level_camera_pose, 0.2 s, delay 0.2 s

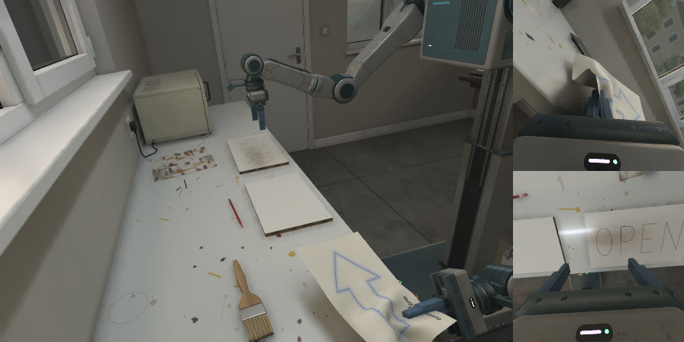R -36 382 1152, 0 100 0, -22 0 97, 110. L 222 527 392, -97 0 -25, -15 -79 60, 2. Camera 565, -5 45 89, 99 11 0
R491595538500600500478500597110 L556632348403500475485421560002

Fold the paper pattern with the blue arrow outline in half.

L556635346403501475490406533000
